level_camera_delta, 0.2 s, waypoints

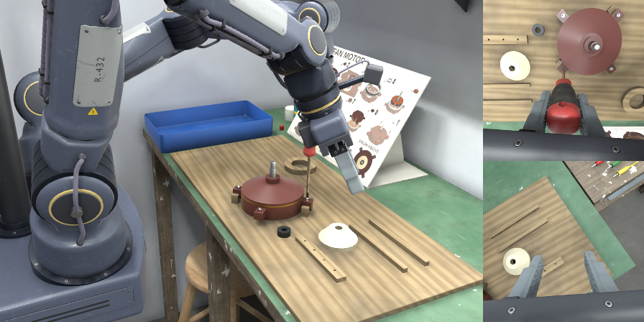R 173 344 711, 44 90 -3, -8 0 -100, 52. L 142 360 968, 0 100 0, -31 0 95, 33. Base. Camera 568, 0 41 91, 100 0 0

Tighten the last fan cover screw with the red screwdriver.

R500499500500500500500 L500496500500486500468 B500500501
